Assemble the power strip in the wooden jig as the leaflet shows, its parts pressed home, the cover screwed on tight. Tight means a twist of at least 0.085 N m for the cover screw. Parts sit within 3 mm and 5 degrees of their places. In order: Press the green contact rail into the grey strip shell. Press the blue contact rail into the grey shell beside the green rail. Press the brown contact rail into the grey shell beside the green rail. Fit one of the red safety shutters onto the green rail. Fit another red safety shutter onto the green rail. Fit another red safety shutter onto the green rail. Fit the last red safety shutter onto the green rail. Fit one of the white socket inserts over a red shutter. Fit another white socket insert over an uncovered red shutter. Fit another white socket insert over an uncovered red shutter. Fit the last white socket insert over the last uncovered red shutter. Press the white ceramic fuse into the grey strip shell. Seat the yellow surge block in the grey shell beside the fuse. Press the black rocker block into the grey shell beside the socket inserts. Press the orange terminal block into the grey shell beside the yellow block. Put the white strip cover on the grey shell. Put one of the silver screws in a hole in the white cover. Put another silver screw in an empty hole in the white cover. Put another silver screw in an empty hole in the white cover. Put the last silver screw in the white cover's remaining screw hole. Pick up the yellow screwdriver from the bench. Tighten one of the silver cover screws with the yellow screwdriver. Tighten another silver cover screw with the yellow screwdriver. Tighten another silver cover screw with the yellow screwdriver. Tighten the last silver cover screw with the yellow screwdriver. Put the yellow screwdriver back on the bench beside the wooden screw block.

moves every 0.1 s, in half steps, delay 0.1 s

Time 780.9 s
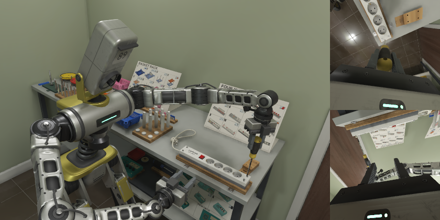C527 R533663435563500578422501563051e436641363 L602644459500600500597500523033e548606504

L484506489502488498500
L484506489502488500500
L488504492500492500500
L493504495498496500500
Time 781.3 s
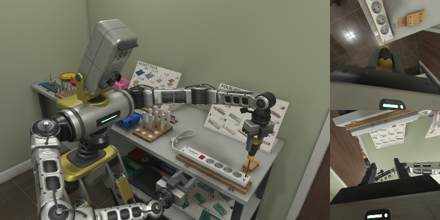C527 R533663435563500578422501563051e436641363 L599645457500600501595500530033e549608505

L498508500
L500512500
L500512500
L500506500
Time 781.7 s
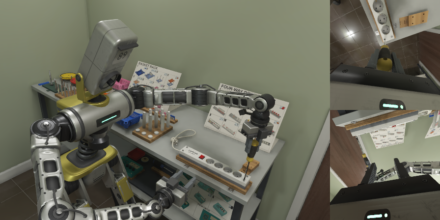C527 R533663435563500578422501563051e436641363 L599647457500600500595500531033e549609506

hold
hold
L502506502502544500500
L502506502502590500500
L502506502502606500500e498496502
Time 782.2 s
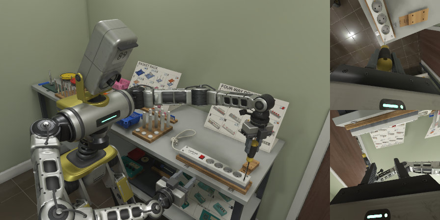C527 R533663435563500578422501563051e436641363 L599647457500600500600500509033e549609506

L502506502502608500500
L502506502502610500500
L502506502502610500500
L502506502502608500500
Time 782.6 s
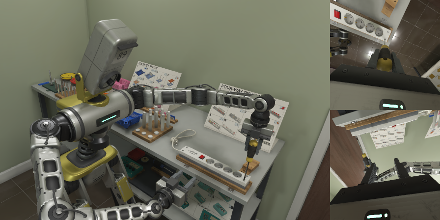C527 R533663435563500578422501563051e436641363 L599647456500600500575500434033e549609506

L502506502502608500500e501496496
L502504500502608500500
L502504500502608500500
L500504502502608500500
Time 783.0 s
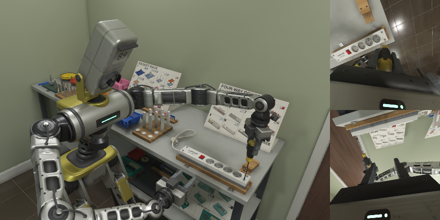C527 R533663435563500578422501563051e436641363 L599647456500600500504500400033e549608505

L500504502502608500500
L500504502502610500500e502496498
L500504500502608500500
L500504502502608500500
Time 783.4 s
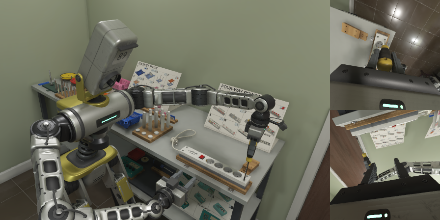C527 R533663435563500578422501563051e436641363 L599647456500600500430500428033e549608506

L500504502502608500500
L500504502502608500500e502496498
L500504502502608500500
L500504502502608500500
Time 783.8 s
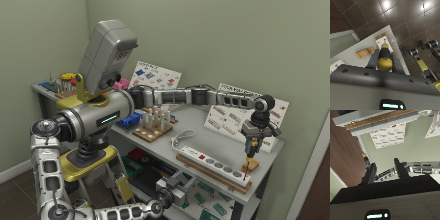C527 R533663435563500578422501563051e436641363 L599647456500600499400500501033e549608506

L500504502502608500500
L500504502502608500500
L500504502502608500500e500496500
L500504502502608500500
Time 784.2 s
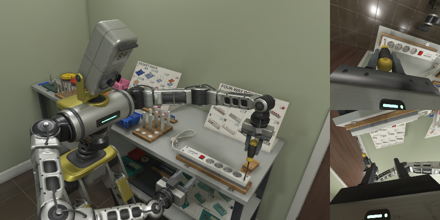C527 R533663435563500578422501563051e436641363 L599647456500600500432500573033e549608506

L500504502502610500500
L500504502502610500500
L500504502500600500500
L501504504500562500500
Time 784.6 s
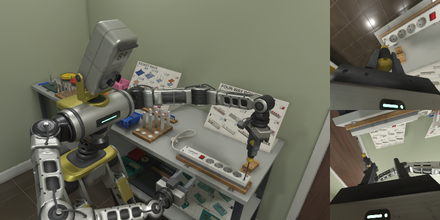C527 R533663435563500578422501563051e436641363 L598647456500600500506500600033e549608506

hold
L502504502502504500500
hold
hold
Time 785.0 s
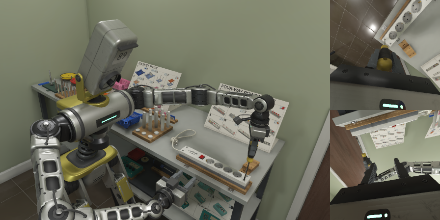C527 R533663435563500578422501563051e436641363 L599647456500600500524500597033e549608506

L500504502
hold
hold
L502496502502494500500
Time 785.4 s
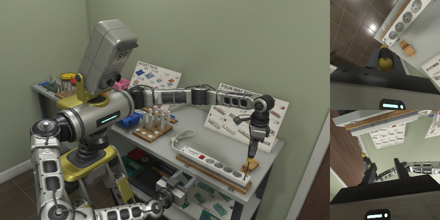C527 R533663435563500578422501563051e436641363 L598647456500600500524500597033e549608506

L502490502502482500500e497486496
L500490500500446500500
L500494498500412498500
L500500498500398500500
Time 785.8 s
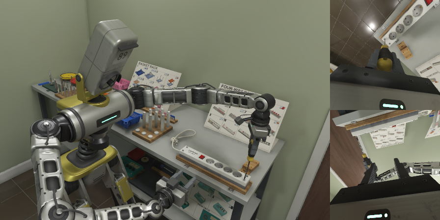C527 R533663435563500578422501563051e436641363 L599646457500600500496500600033e549607506

L500500498500396500500
L500498500500396500500
L500498500500394500500e500494498
L502500500500394500500
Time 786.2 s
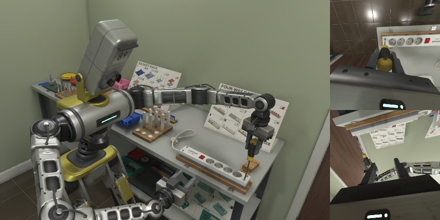C527 R533663435563500578422501563051e436641363 L599646456500600500426500568033e549607505

L500498500500394500500
L500500500500394500500
L500500500500396500500
L500500500500396500500e500496498
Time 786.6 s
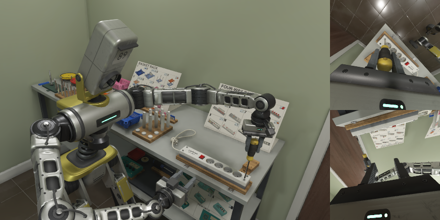C527 R533663435563500578422501563051e436641363 L599646456500600501400500494033e549608505

L502500500500394500500
L502498502500394500500
L500500500498394500500
L500500500500394498500
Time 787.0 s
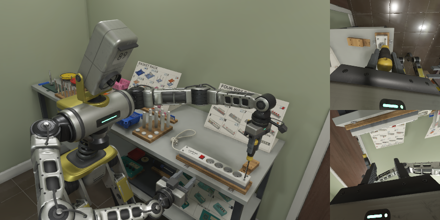C527 R533663435563500578422501563051e436641363 L599646456500600500434500425033e549608505

L500500502500394500500e499496504
L498500502500394500500
L500498502500394500500
L498500500500396500500
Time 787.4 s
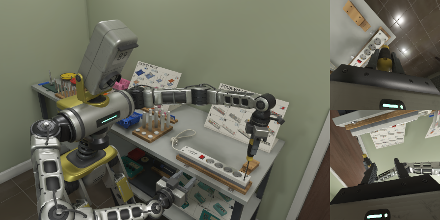C527 R533663435563500578422501563051e436641363 L599646457500600500508500400033e549607505

L498500500500394500500
L500498500500394498500e501498504
L500498500500394498500
L498500500500394500500
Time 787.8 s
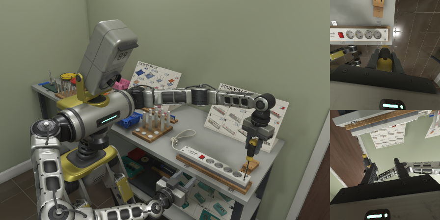C527 R533663435563500578422501563051e436641363 L599646457501600500577500436033e549608506

L498502502498402500500
L500506500500440500500
L500512500500478500500
hold
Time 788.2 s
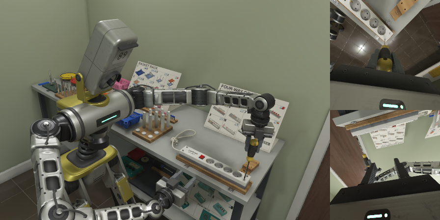C527 R533663435563500578422501563051e436641363 L599647457500600500599500487033e549609506

L500504502
hold
hold
L500502500500544500500e500492502
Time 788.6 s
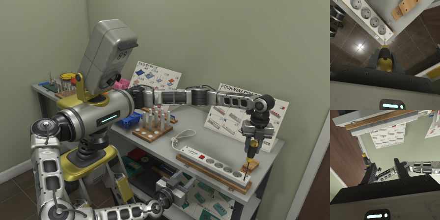C527 R533663435563500578422501563051e436641363 L599647457500600500599500488033e549609506

L502502500502590500500
L502502500502606500500
L502502500500606500500
L500502502500606500500
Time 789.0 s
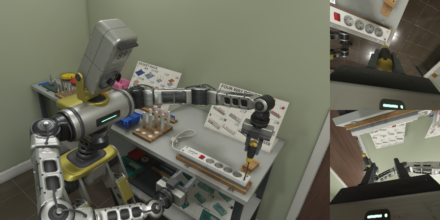C527 R533663435563500578422501563051e436641363 L599647457500600500573500432033e549609506

L500502500500608500500
L502502500502608500500e498494498
L502502500502606500500
L500502500502606500500
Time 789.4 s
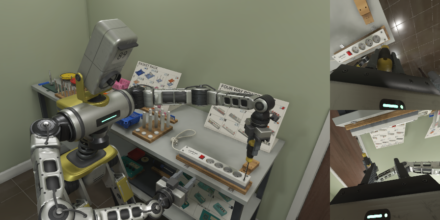C527 R533663435563500578422501563051e436641363 L599647457500600500501500400033e549608506

L500502500502608500500
L500502500502608500500
L500502500502606500500
L500502500502606500500e500494498
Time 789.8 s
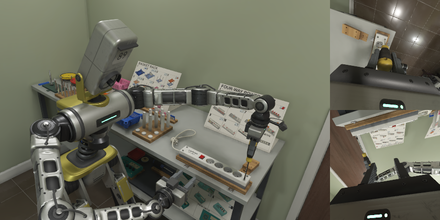C527 R533663435563500578422501563051e436641363 L599647456500600500429500430033e549609506

L500502500502606500500
L500502500502606500500
L500502500502608500500
L500502502500608500500
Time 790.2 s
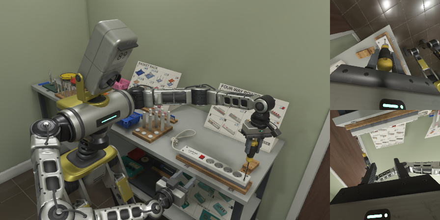C527 R533663435563500578422501563051e436641363 L599647456500600500400500502033e549608506

L500502502500606500500e500496502
L500502500502606500500
L500502500502608500500
L500502502500608500500
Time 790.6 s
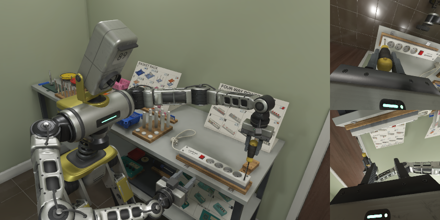C527 R533663435563500578422501563051e436641363 L599647456500600500433500574033e549608506

L500502502500606500500
L500502502500606500500e500496502
L500502500502600500500
L500502500500562500500
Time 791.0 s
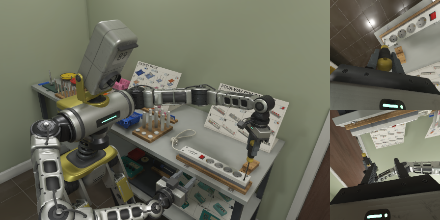C527 R533663435563500578422501563051e436641363 L599647456500600500506500600033e549608506

L500502500500522500500
hold
hold
hold
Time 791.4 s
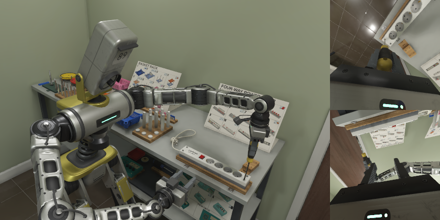C527 R533663435563500578422501563051e436641363 L599648456500600500525500597033e549608506

L500496500500494500500
L500490500500482500500
L500488500500446500500
L500494500500412500500
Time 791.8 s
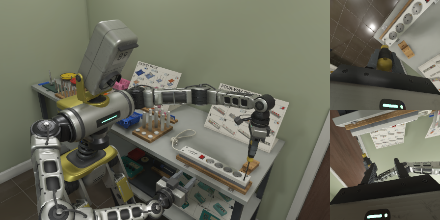C527 R533663435563500578422501563051e436641363 L599646457500600500506500600033e549608506

L500500500500398500500e500496500
L500500498500394500500
L500498498500394500500
L500500500500394500500
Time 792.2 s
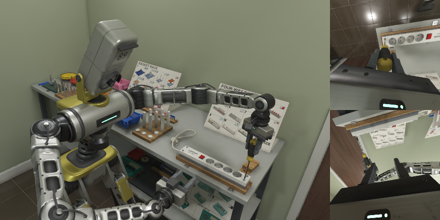C527 R533663435563500578422501563051e436641363 L599646456500600500433500575033e549607506

L502500500500394500500
L502498500500396500500e499494496
L500498500500396500500
L500498500500394500500
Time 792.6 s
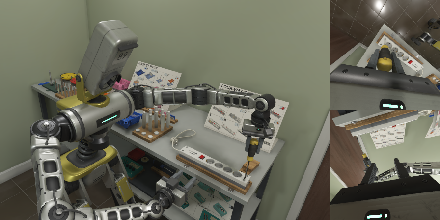C527 R533663435563500578422501563051e436641363 L599646456500600500400500505033e549607505

L500502502500394500500
L500500500500394500500
L500500502500394500500e500494502
L500500500500394500500
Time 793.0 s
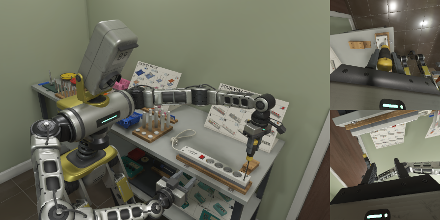C527 R533663435563500578422501563051e436641363 L599646457500600500427500432033e549607505

L500498502500394500500
L500500502500394500500
L500500502500394500500
L500500500500396500500
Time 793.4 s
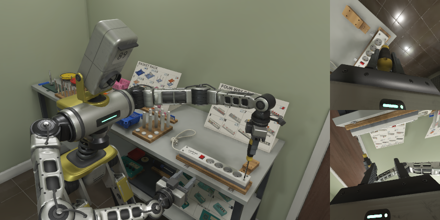C527 R533663435563500578422501563051e436641363 L599646457500600501498501400033e549608505

L500500500500396498500e500496502
L500500500500394498500
L500498502498394500500
L498498502498394500500
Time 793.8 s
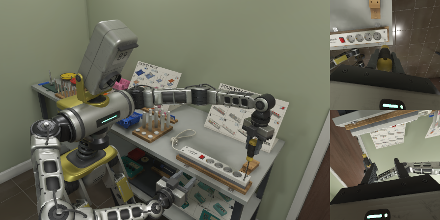C527 R533663435563500578422501563051e436641363 L599646457500600500570500428033e549608506

L498500502500394500500
L498500500500402500500e502498500
L500506498500438500500
L500512500
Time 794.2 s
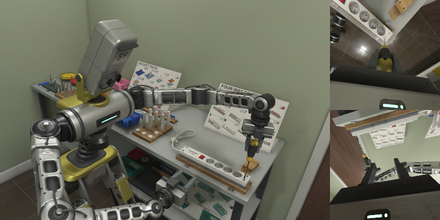C527 R533663435563500578422501563051e436641363 L599647457500600500599500486033e549608506

hold
hold
L500502502502500500500
hold
L500502502502506500500
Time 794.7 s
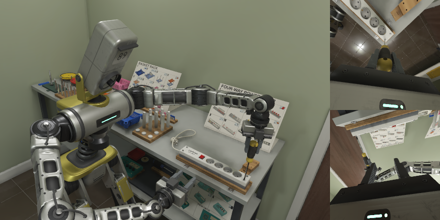C527 R533663435563500578422501563051e436641363 L599648457500600499599500488033e549609507

L502502502502544500500
L502502500502586500500
L502502500502604500500
L500502500502606500500e500494498
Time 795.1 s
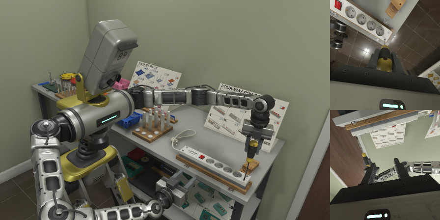C527 R533663435563500578422501563051e436641363 L599648457500600500585500447033e549609506

L500502502502606500500
L500502502502606500500
L502502502502606500500
L502502500502608500500
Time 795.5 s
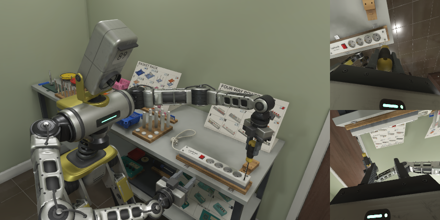C527 R533663435563500578422501563051e436641363 L599648457500600499522499402033e549609506

L500502500502608500500e498496500
L500502500502606500500
L500502500502606500500
L500502500502608500500
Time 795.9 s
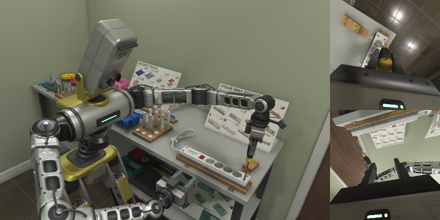C527 R533663435563500578422501563051e436641363 L599648457500600499445499417033e549608506

L500502500502608498500
L500502502502606500500e498496500
L500502502502606500500
L500502500502606498500
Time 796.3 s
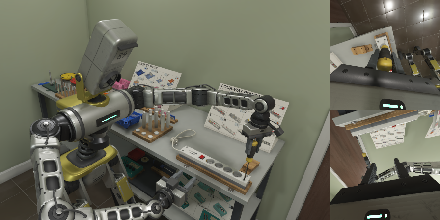C527 R533663435563500578422501563051e436641363 L599648456500600499402499482033e549608506

L500502500502608498500
L500502502502608500500
L500502502502606500500e498494502
L500502502502606498500
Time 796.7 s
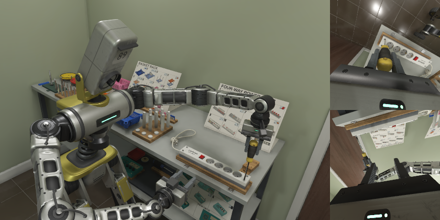C527 R533663435563500578422501563051e436641363 L599648456500600499419500559033e549608506

L500502502502608498500
L500502502502608500500
L500502502502606500500
L500502502502598498500
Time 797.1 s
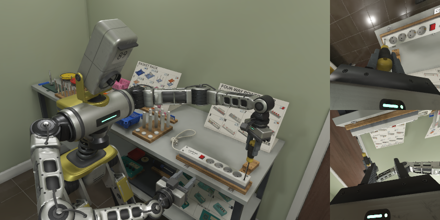C527 R533663435563500578422501563051e436641363 L599648457500600499487501599033e549609507

L500502502502562498500
L502502502502522500500
L502502500502504500500
hold
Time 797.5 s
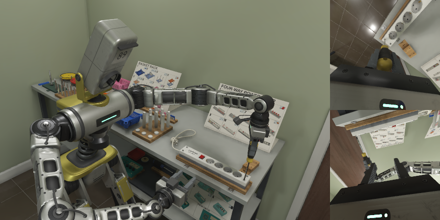C527 R533663435563500578422501563051e436641363 L599648457500600499524501597033e549609507

hold
hold
L500496502502494500500
L500490500502482500500e497486496
